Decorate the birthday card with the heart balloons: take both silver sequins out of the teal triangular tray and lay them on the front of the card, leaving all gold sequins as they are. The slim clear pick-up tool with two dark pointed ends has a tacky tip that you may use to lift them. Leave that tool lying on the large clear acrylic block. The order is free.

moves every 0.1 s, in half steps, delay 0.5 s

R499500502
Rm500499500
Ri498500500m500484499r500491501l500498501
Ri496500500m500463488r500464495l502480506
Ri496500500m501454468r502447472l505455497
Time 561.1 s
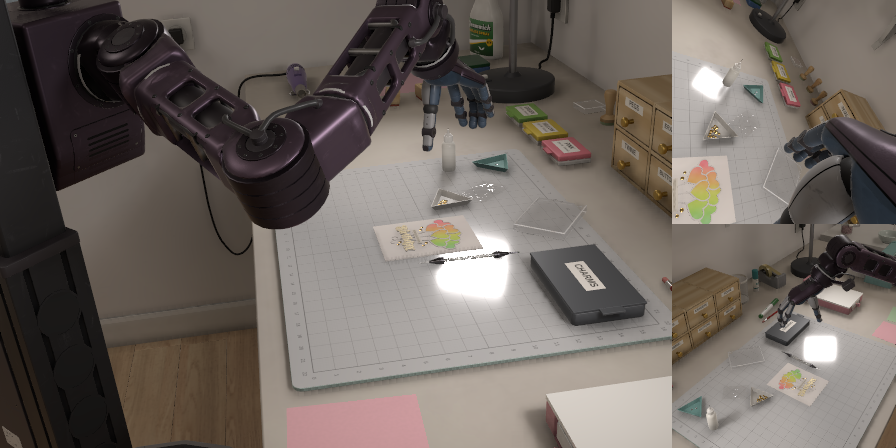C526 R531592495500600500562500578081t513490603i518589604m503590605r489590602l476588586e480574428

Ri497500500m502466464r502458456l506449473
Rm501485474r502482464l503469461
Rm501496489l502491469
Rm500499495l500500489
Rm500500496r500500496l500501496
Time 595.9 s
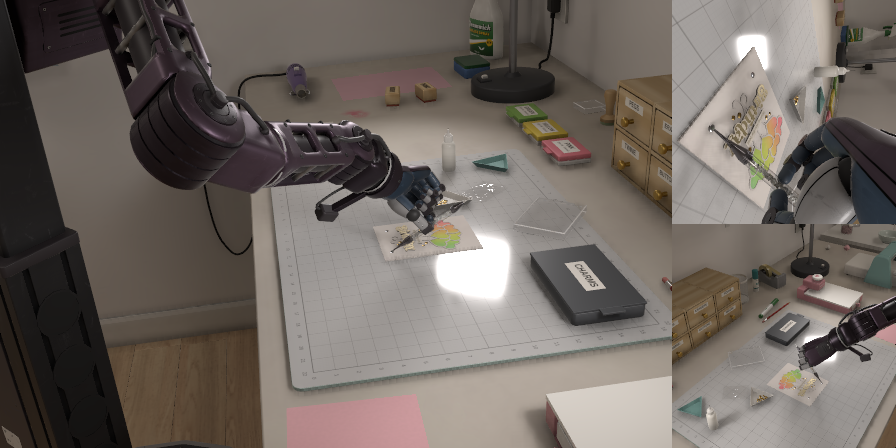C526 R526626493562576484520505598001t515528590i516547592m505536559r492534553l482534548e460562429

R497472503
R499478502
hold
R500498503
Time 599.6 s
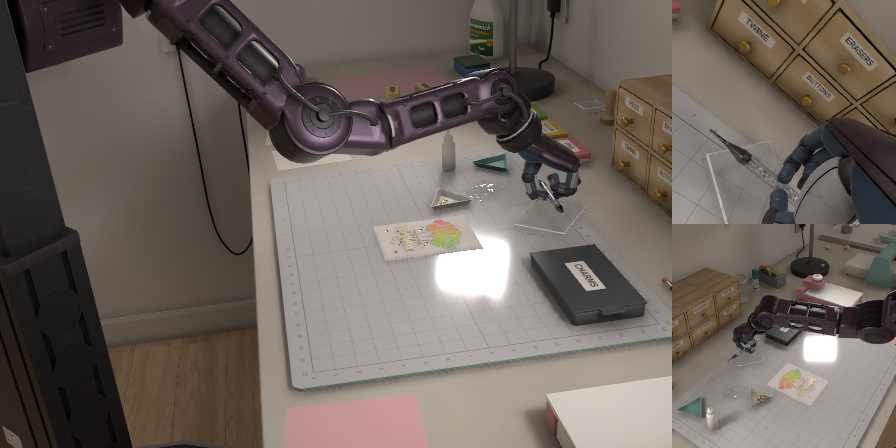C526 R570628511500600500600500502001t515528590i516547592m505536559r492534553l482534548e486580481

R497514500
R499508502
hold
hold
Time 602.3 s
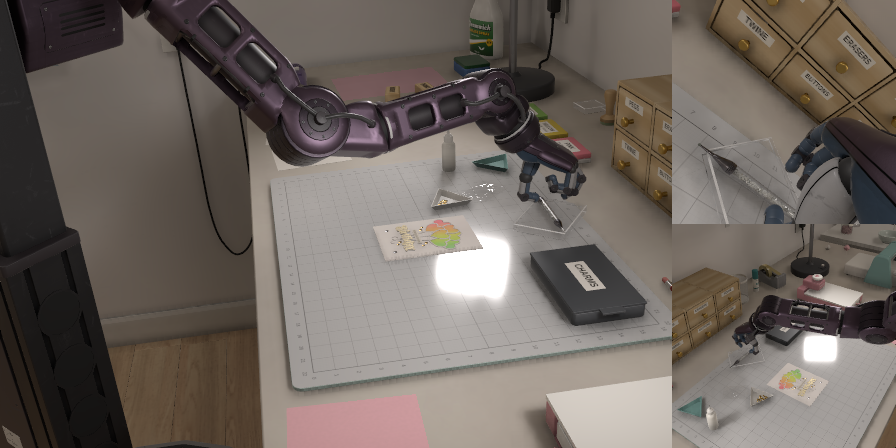C526 R568624510500600500600500502025t513513591i514565591m505536561r492534555l482533549e484581477

hold
hold
hold
hold
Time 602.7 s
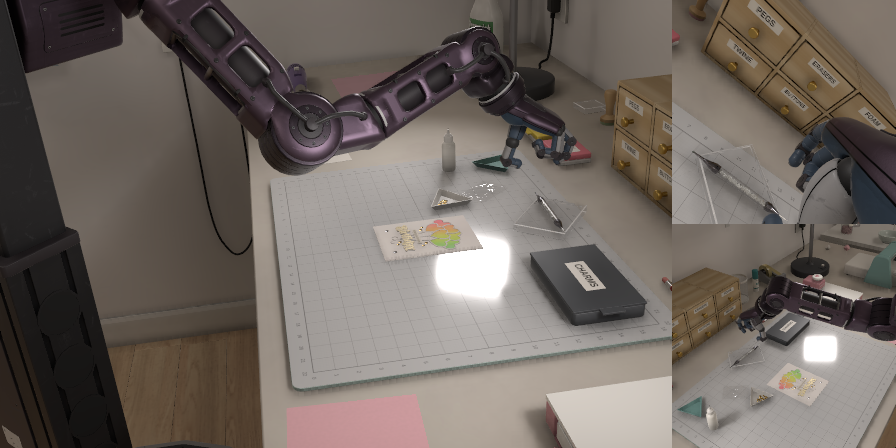C526 R563613509500600500600500502029t513511591i513568591m505536562r492534555l482533550e483581473

hold
hold
hold
hold
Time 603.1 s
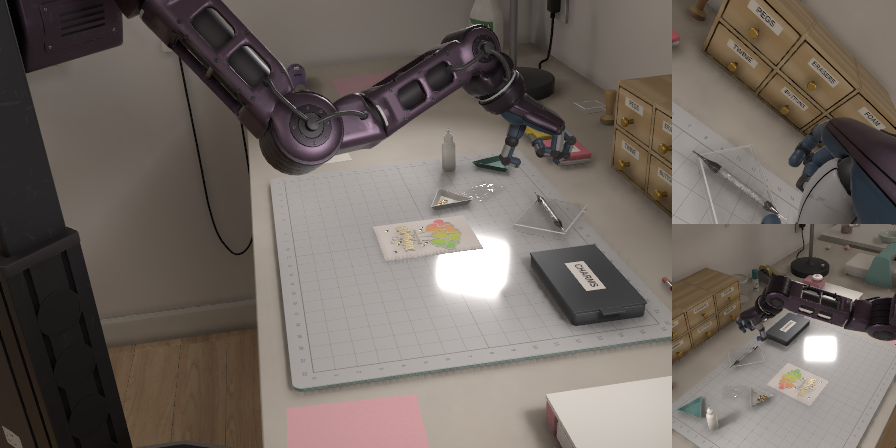C526 R564613509500600500600500502029t513510591i513568591m505536562r492534555l482533550e483581474

hold
hold
hold
hold
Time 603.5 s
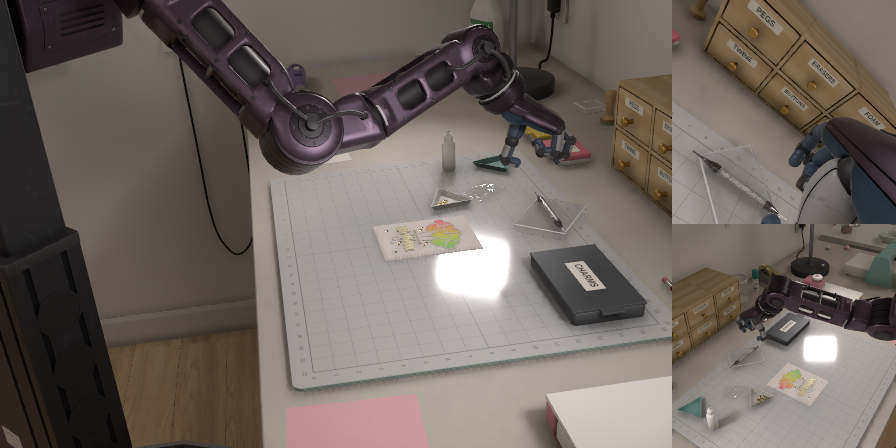C526 R564613509500600500600500502029t513510591i513568591m505536562r492534555l482533550e483581474

hold
hold
hold
hold
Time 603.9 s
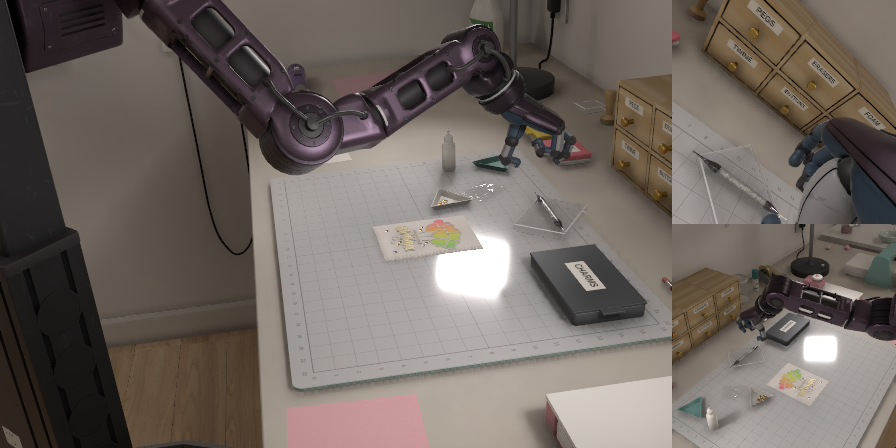C526 R564613509500600500600500502029t513510591i513568591m505536562r492534555l482533550e483581474

done
